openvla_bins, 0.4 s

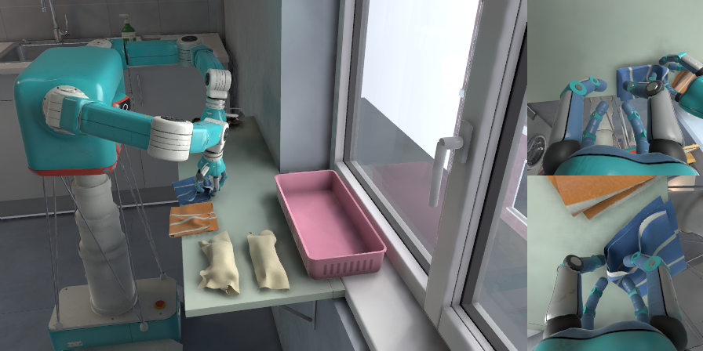R -170 39 1514, -13 78 61, -46 -60 65, 37, tips 0 -26 123, 24 0 123, 0 25 123, -25 0 123. L -174 -101 1591, -14 94 30, 82 28 -49, 34, tips 0 24 123, 24 0 123, 0 -24 123, -24 0 123. Base. Camera 768, -1 -88 -47

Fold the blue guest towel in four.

129 125 127 128 128 128 42 128 137 126 116 128 124 128 115 124 141 128 124 128 128 128 128 128 128 69 128 128 128 128 128 128 128 128 128 128 128 128 128 128 128
